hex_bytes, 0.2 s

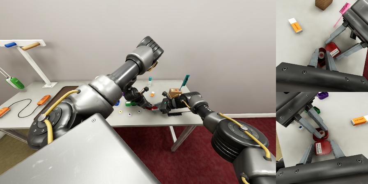R 129 562 440, -67 68 30, 41 0 91, 51. L 87 554 465, 62 75 23, 35 0 -94, 21. Camera 578, 0 67 74, 100 0 0

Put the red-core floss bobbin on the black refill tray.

80180080180080080090984C8047B7800800800D2E
